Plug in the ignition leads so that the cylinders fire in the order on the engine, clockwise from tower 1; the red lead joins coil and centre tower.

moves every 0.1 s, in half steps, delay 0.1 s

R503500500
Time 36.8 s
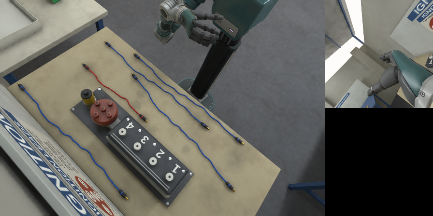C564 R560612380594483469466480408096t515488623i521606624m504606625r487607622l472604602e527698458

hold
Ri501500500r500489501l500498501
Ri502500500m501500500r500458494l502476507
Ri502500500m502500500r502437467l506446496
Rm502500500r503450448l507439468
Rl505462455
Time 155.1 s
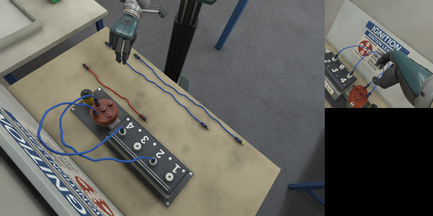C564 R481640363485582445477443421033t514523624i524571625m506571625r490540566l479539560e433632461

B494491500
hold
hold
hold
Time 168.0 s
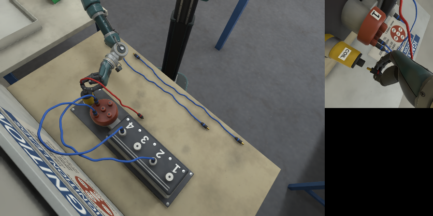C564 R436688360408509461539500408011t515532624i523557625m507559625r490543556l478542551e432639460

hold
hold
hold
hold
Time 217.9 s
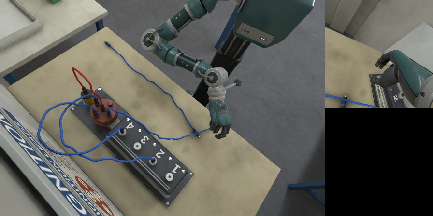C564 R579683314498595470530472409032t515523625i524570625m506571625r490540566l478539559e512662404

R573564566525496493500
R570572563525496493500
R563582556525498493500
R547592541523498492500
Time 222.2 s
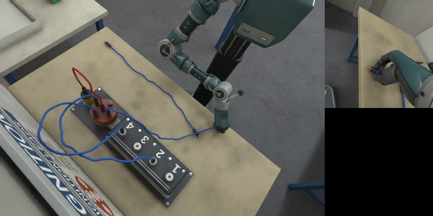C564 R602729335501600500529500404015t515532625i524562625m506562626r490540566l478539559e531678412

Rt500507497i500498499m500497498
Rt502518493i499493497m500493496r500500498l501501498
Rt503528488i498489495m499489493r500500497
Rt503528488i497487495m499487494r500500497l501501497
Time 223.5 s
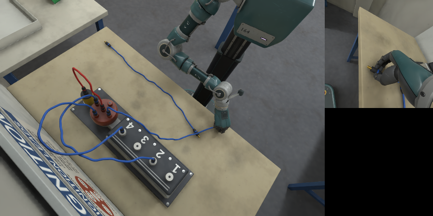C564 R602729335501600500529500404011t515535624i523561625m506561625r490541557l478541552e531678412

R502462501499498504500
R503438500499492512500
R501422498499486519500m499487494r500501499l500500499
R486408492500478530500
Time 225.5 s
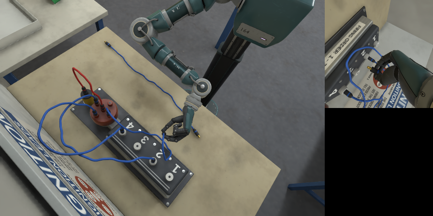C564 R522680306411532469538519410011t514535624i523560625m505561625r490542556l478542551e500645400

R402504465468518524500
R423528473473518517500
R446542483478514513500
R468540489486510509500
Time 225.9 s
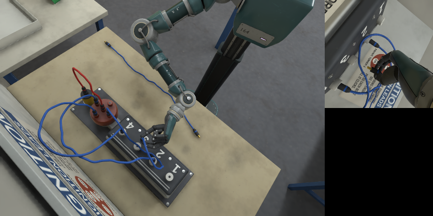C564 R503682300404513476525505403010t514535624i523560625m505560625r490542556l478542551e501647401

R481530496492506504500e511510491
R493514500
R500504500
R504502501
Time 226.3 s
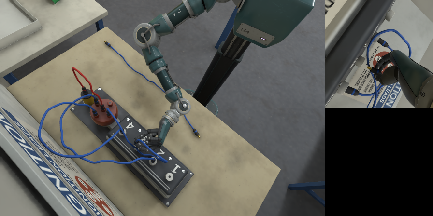C564 R499687299403508479522501402010t514535624i523560625m505560625r490542556l478542551e504650400

Rt502526489i499488496r499501500
hold
hold
hold
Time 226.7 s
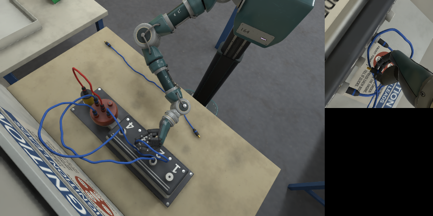C564 R499687299403508478522501402010t514535624i523559625m505560625r490543556l478542551e504651400

hold
hold
hold
hold
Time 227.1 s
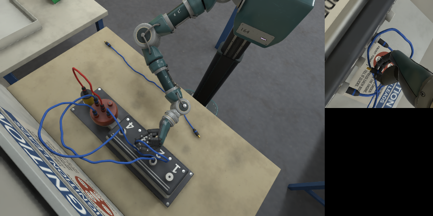C564 R499687299403509478522501402010t514535624i524559625m505560625r489543556l478542551e504650400

hold
hold
Rt504526489
hold
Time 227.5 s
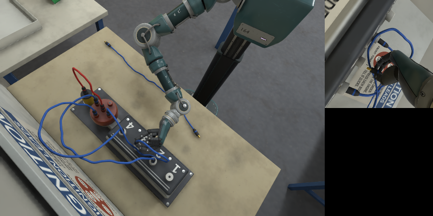C564 R499687299403509478522501402010t514535624i524559625m505560625r489543556l478542551e504650400

hold
hold
hold
hold
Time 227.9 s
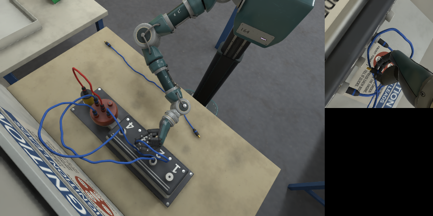C564 R499687299403508478522501402010t514535624i524559625m505560625r489543556l478542551e504650400

hold
hold
hold
hold
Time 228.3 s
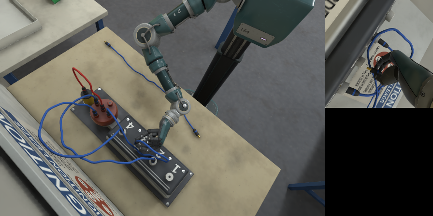C564 R499687299403509478522501402010t514535624i524559625m505560625r489543556l478542551e504650400

hold
Rt505527489
hold
R503500500498500499500
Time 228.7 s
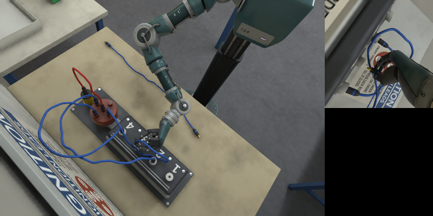C564 R499687299403509478522501402010t514535624i524559625m505560625r489543556l478542551e504650400

R503504500496500495500
R506510499495500489500
R506512499495500486500
R506510499495500489500
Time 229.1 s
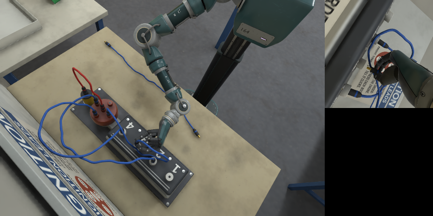C564 R499689298403513478522497402010t514535624i524559625m505560625r489543556l478542551e504651400

hold
hold
hold
hold
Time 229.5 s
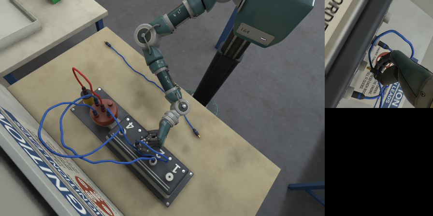C564 R499690298404516478522495402010t515535624i524559625m505560625r489543556l478542551e505652400

hold
hold
R502496501
hold
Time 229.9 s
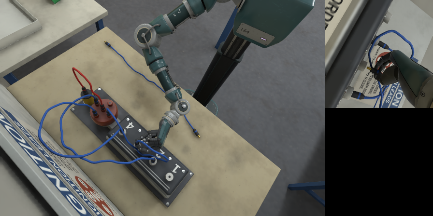C564 R499690298404516478522495402010t515535624i524559625m505560625r489543556l478542551e505652400

hold
hold
hold
hold
hold
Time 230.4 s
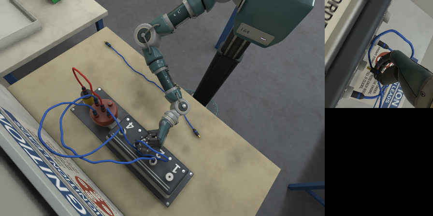C564 R499690298404516478522495402010t515535624i524559625m505560625r489543556l478542551e504651400

hold
hold
Ri498488495m500488495
hold
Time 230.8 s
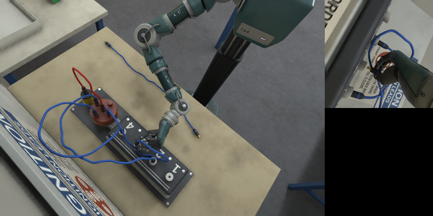C564 R499690298404516478522495402010t515535624i524559625m505560625r489543556l478542551e504651400

hold
hold
hold
hold
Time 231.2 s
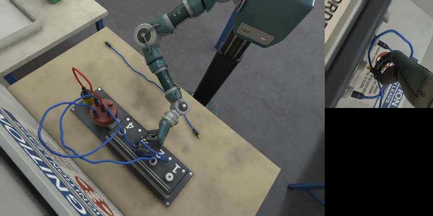C564 R499690298404516478522495402010t515535624i524559625m506560625r489543556l478542551e504651400

hold
hold
hold
R503502500
R503506500
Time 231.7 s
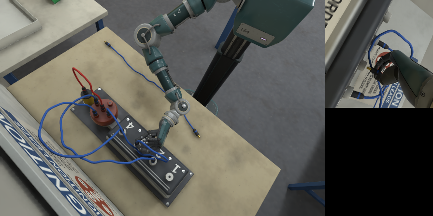C564 R499690298404516478522495402010t515535624i524559625m506560625r489543556l478542551e504651400

R504508501
R504508501502500501500
R502508501
R502508501
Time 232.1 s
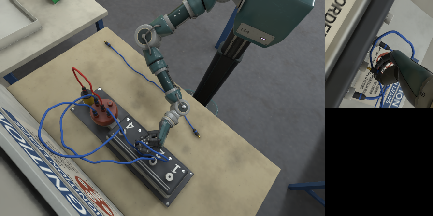C564 R499691298404516478522495402010t515535624i524559625m506560625r489543556l478542551e505652400

hold
Rt506527488
hold
hold
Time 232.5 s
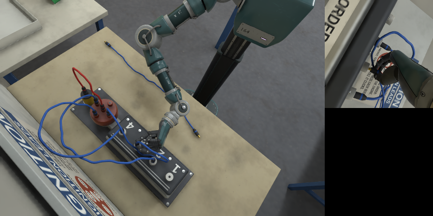C564 R499692298404515478522496402010t514535624i524559624m506560625r489543556l478542551e505653400

hold
R502508501498500499500t507533484i497485494m499485493
R500516503497500498500t507534483
R500522503496500495500t507535482i497483493m500483492
R500520503496500495500t506535483i498484494m500483492
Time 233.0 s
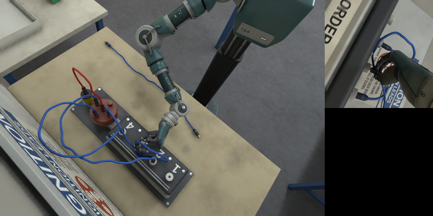C564 R499694298404516478522494403009t514535624i523559625m505560625r489543556l478542551e506653400

R499522504495500494500
R498524506496500495500
R498522506499502494500
Rt509536482m500481491
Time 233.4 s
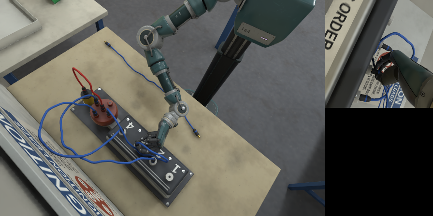C564 R500695298404517477522489403009t510535624i524558625m505561625r489543556l478542551e506654400

R498518506502500497500
R498518506
hold
hold
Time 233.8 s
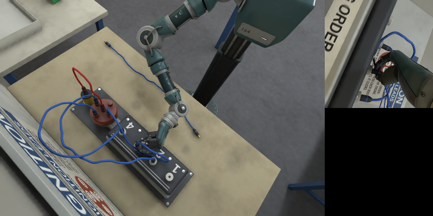C564 R500695298405518476522488403008t509536623i524557625m510560625r489543556l478542551e507654401

R498516506501502498500
R499516509497502500500
R499520509493502502500
R499526509492500504500i497484494m495482492
R500526510496500502500
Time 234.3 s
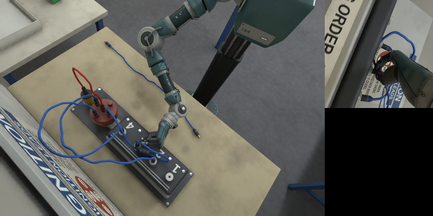C564 R500696298404516476521483404008t509536623i524557625m510560625r489543556l478542551e507656401

hold
R497516508m496480491
R497518508503502500500
hold
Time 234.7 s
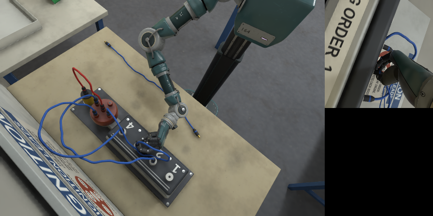C564 R500697299404514475522481404008t506536623i525556625m502561626r489543556l478542551e508657401

hold
hold
hold
R499500504500500500500t507519494i498492497m504489495
R495502506503500500500t500499500i500499500m500499500
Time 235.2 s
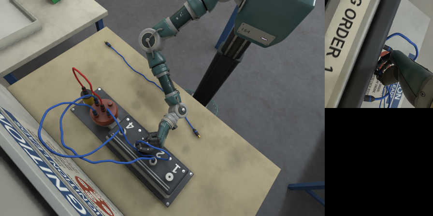C564 R500697299404514475522481404008t506536623i524556625m500561626r489543556l478542551e509657401

R495498506i500501500m499501500
R497494508t500499500i500502500m499501500
R500492507t500499500i500502500m499501500
R504490508t501497500i500502500m499501499
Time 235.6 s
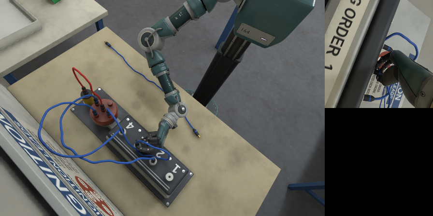C564 R500697299404515475522482404012t505534623i525559625m500564627r489543556l478542551e508657402

R512492507t505492501i500507500m502506499r500500503l500499501
R521492508t507493501i499507500m505507499r500498506l501498505
R533492509t507496501m507506499r500499504l501499504
R542490511t504498500m504502499r500498506l501499506
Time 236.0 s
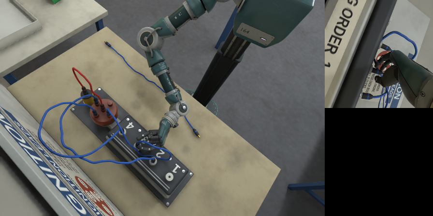C564 R501695300404515476522482404025t510528624i525566625m501569626r490542559l478540552e508657402

R551486515t503499500m502498500
R555482520t501497500i500502500m501499500l500499504
R554480524m501499500r500500502
R548482525t500497500i500502500m500501500e504506501
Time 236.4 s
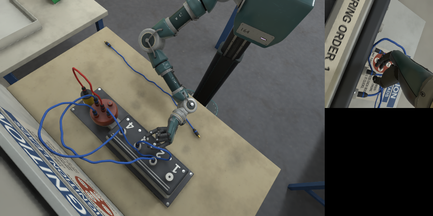C564 R511693303404515475522482404029t514526624i524569626m506570625r490540565l478539558e509659403

R539484521e504504498
R531488515t501499500l501500500e504504498
R519494509
R509496504
